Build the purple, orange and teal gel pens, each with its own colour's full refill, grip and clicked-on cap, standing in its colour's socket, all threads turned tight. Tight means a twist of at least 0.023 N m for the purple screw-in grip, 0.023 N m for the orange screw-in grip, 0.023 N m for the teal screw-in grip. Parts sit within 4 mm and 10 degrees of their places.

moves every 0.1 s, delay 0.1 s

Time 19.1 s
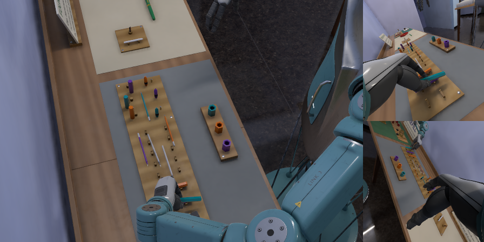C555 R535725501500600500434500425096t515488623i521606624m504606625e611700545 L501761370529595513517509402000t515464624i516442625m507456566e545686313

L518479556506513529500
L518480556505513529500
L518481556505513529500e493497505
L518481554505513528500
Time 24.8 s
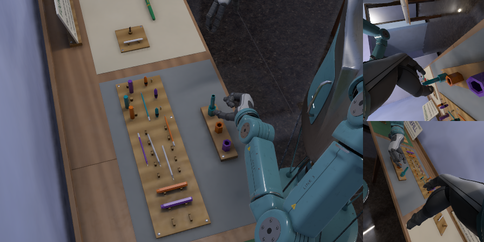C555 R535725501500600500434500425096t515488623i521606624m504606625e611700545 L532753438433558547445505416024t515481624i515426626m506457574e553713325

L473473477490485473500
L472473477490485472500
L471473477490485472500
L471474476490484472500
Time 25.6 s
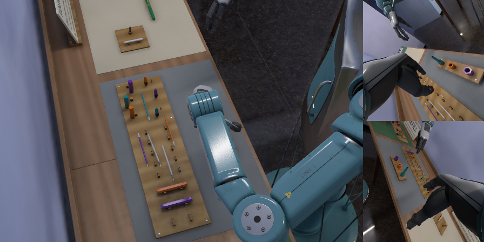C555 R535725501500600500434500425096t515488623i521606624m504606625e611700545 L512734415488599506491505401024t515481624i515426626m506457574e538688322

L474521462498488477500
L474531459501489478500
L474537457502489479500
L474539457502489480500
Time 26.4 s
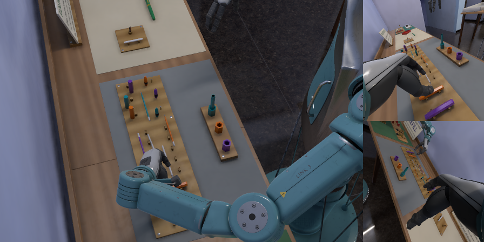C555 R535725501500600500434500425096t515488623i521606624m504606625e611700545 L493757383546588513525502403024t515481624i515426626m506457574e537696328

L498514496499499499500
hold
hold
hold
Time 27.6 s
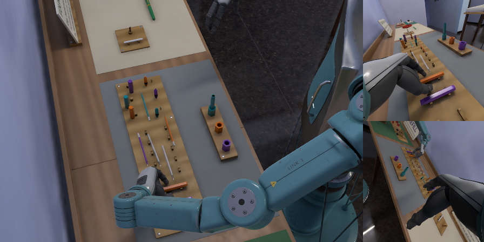C555 R535725501500600500434500425096t515488623i521606624m504606625e611700545 L492770380550586514528500404015t515475624i515433626m506457574e535702338

Lt500496500i500506500
Lt500496500i501506500
Lt500496500i501506500
Lt500496500i501507500
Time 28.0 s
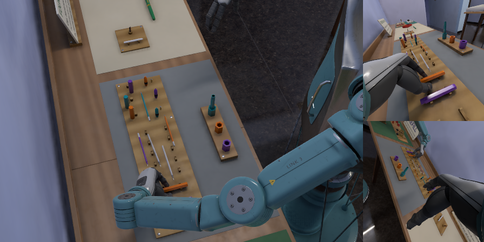C555 R535725501500600500434500425096t515488623i521606624m504606625e611700545 L492771380549586514528500404008t515471624i516440626m506457574e535702339

Lt500496500i501506500
Lt500496500i501506499
Lt500499500
Lt500495499i501508498m500500499
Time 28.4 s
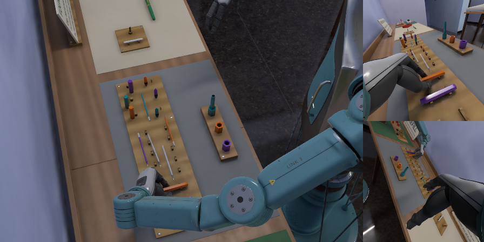C555 R535725501500600500434500425096t515488623i521606624m504606625e611700545 L492771380549586514528500404001t516467624i517447626m506457574e535702339

Lt500494498m500500497
L500499500t500496499i500504499
L501490501500500501500t500496499m500500497
L503482503501502503500i500503499m500500497
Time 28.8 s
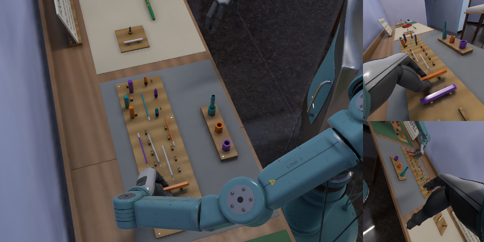C555 R535725501500600500434500425096t515488623i521606624m504606625e611700545 L492771380549586514528500404000t515465624i517451625m506456572e535702339

L509481510504507509500m500500497e509492474
L517485518508513515500m500500497e513494473
L522487523511516519500t501495499i501504499
L523488525512518521500i501505498m500499498
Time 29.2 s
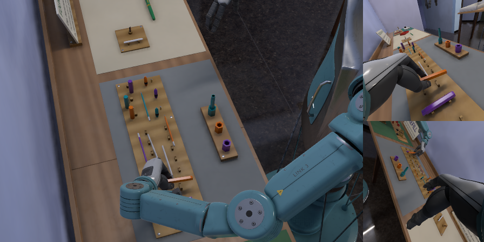C555 R535725501500600500434500425096t515488623i521606624m504606625e611700545 L495764384539591514517508402000t515465624i517451625m506456568e538699329

L524488526512519522500t501494498i501506498m500499498
L524488526512519523500t501493498i501506498m500500497
L523489526512518522500t501492498i501506498m500500497
L523489526512518522500t501491498i501508497
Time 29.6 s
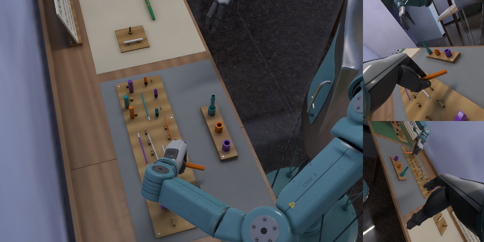C555 R535725501500600500434500425096t515488623i521606624m504606625e611700545 L504759396513596523485525404000t515465624i517452625m506456565e545700321

L523490525512519522500t501491497
L523490524512519522500t502489497i502509496m500499499e506503496
L523490525511518522500
L523490525511518522500
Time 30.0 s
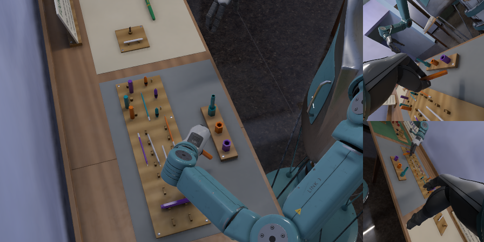C555 R535725501500600500434500425096t515488623i521606624m504606625e611700545 L513755407490592539451530418000t515465624i517453624m506455563e548702319

L523491525512519522500t501490497
L522491525512519522500
L521491524512518522500
L520491524512518522500
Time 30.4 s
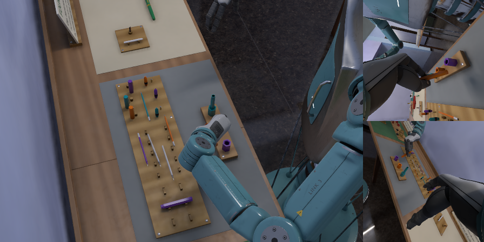C555 R535725501500600500434500425096t515488623i521606624m504606625e611700545 L522750418476577558423521440000t515463624i519453624m506455563e550705319

L519493523510517520500
L517496520509515517500
L511503512506510511500
L505509506503505506500
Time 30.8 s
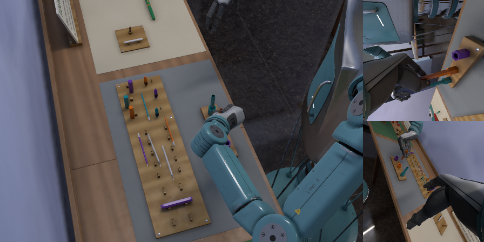C555 R535725501500600500434500425096t515488623i521606624m504606625e611700545 L530746429472559576407503463000t515463623i519453624m506455563e551709323

L502508502
hold
Li500508497
hold
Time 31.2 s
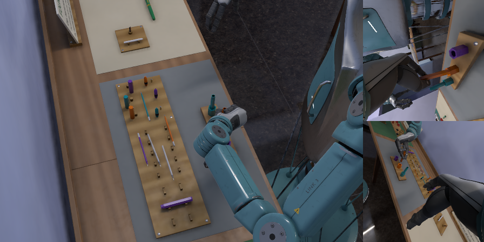C555 R535725501500600500434500425096t515488623i521606624m504606625e611700545 L531749430472555579405498468000t515463623i519453624m506455563e552711324

L499500500500499500500t502491498e498496499
L499500500499497499500i501509496
L498501501498495499500t502490497i501509496
L498502502498493499500
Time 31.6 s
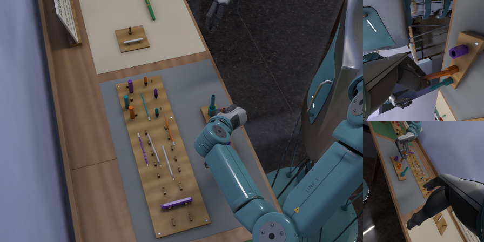C555 R535725501500600500434500425096t515488623i521606624m504606625e611700545 L531749430471556578406499466000t515463624i518453624m506455563e552710324

L498502502497493499500t503489497
L498501502497493498500
L498501502498493498500
L499505501499495499500
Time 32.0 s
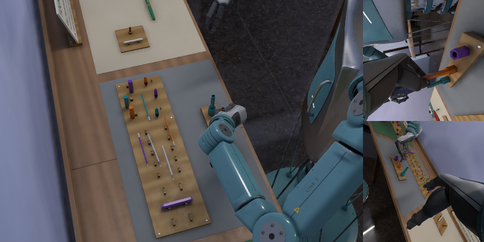C555 R535725501500600500434500425096t515488623i521606624m504606625e611700545 L530749431465559572410499457000t515462624i517452624m506455563e552710323

L500509500
L500512500
L500514500
L500515500
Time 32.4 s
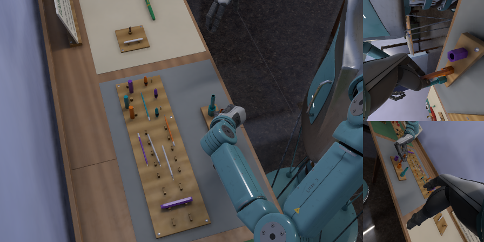C555 R535725501500600500434500425096t515488623i521606624m504606625e611700545 L530753431462560570412499453000t515462624i517452624m506455563e553711324

L500514500
L500508500
L500503500
hold
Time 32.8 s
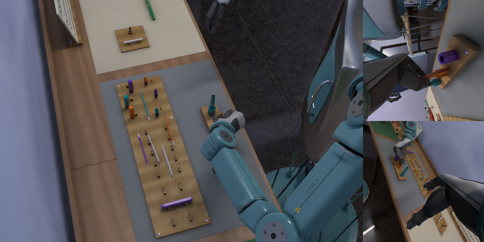C555 R535725501500600500434500425096t515488623i521606624m504606625e611700545 L530758431462560570412499453000t515462624i517452624m506455563e554713325

hold
Lt501495498i501505498
Lt501500500i500501500
Lt500501500i500499500
Lt500502500i500498500
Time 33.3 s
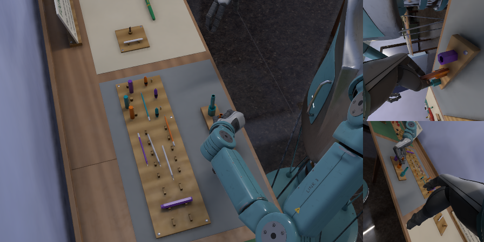C555 R535725501500600500434500425096t515488623i521606624m504606625e611700545 L530758431462560570412499453000t515463624i517451625m506455563e554713325

Lt500502500i500498500
Lt500504500i499493500m500501502
Lt500509500i498486500m500503504
Lt500514500i498481500m500501504
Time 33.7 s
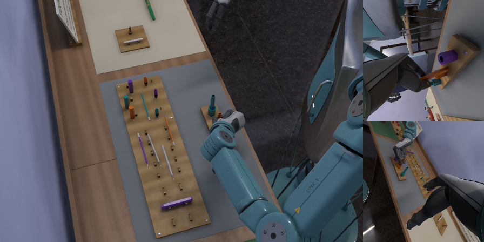C555 R535725501500600500434500425096t515488623i521606624m504606625e611700545 L530758431462560570412499453000t514466624i517447625m506455564e554713325

Lt501515500i499481501m500501507
Lt501509500
Lm500499504
Lm500499504
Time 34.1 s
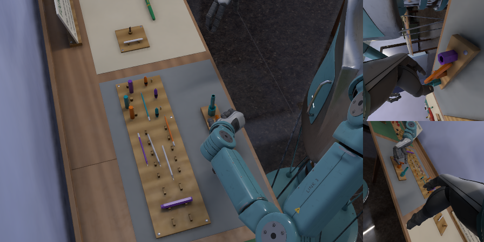C555 R535725501500600500434500425096t515488623i521606624m504606625e611700545 L530758431462560570412499453023t515481624i515427625m506457571e554713325

Lm500500503
hold
hold
hold
L501493499
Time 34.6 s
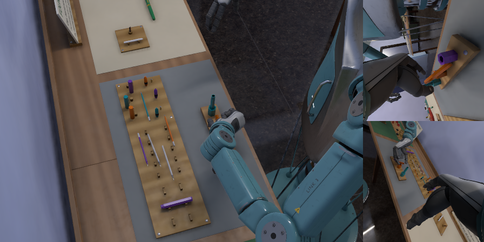C555 R535725501500600500434500425096t515488623i521606624m504606625e611700545 L530758431462560570412499453025t515481624i515426626m506457574e554713325

L502481497
L502470495
L502463494499499500500
L498469488498496495500
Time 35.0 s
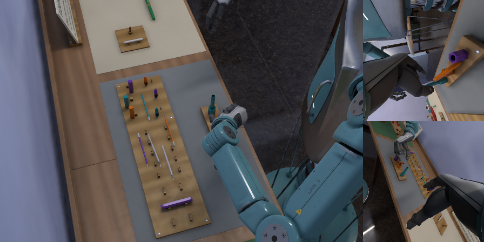C555 R535725501500600500434500425096t515488623i521606624m504606625e611700545 L530749430462561570412499452025t515481624i515426626m506457574e553710322

L491484480495491487500
L484497473492486481500
L480505468491483477500
L477508466490481475500e499484488
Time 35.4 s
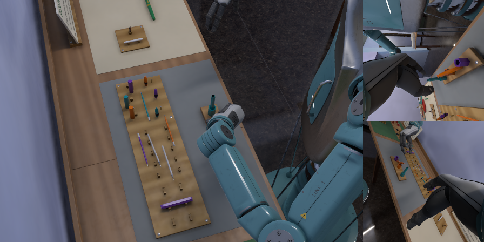C555 R535725501500600500434500425096t515488623i521606624m504606625e611700545 L526744420465574558422511439025t515481624i515426626m506457574e552703317

L477509466490480475500
L476509466489481475500
L476509465489481475500
L476510465489481475500
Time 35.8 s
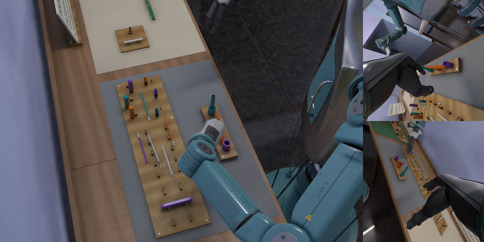C555 R535725501500600500434500425096t515488623i521606624m504606625e611700545 L517748405483591538450525417025t515481624i515426626m506457574e552697313

L475510465489480475500
L475510465489480475500
L475511465490481475500
L476511464490481475500
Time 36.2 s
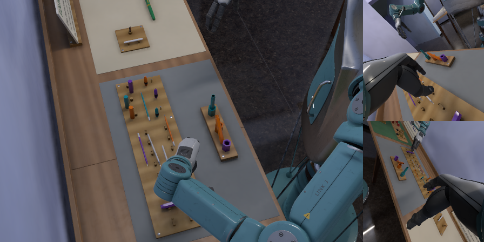C555 R535725501500600500434500425096t515488623i521606624m504606625e611700545 L507753389511597522486523404025t515481624i515426626m506457574e550695313

L476511464489481475500
L476512466489482476500
L478514469490484479500e482500520
L484516476492488484500
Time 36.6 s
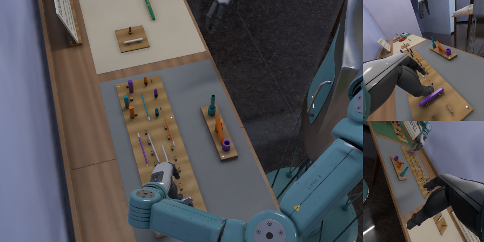C555 R535725501500600500434500425096t515488623i521606624m504606625e611700545 L498757374541590515518508402025t515481624i515426626m506457574e544696319

L491518487496493491500
L497516495498497497500
hold
hold
